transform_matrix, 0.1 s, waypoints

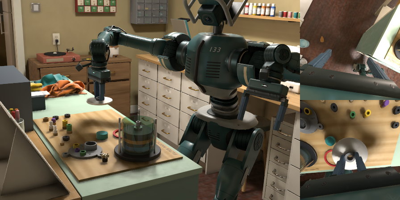R 431 -295 161, -1 -2 -100, -12 -99 2, 29. L 359 407 220, 34 0 -94, 0 -100 0, 110. Base. Camera 1332 928 575, -67 -69 -27, -72 70 2
right matrix: 0.993 -0.116 -0.011 0.431 -0.117 -0.993 -0.015 -0.295 -0.010 0.017 -1.000 0.161; gripper: 0.029
left matrix: 0.939 -0.005 0.344 0.359 -0.005 -1.000 -0.001 0.407 0.344 0.000 -0.939 0.220; gripper: 0.110
base: 0.000 0.000 0.000

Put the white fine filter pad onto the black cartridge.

right matrix: 0.988 -0.153 -0.013 0.441 -0.153 -0.988 -0.010 -0.220 -0.011 0.012 -1.000 0.173; gripper: 0.024
left matrix: 0.940 -0.005 0.341 0.359 -0.005 -1.000 -0.002 0.407 0.341 0.000 -0.940 0.220
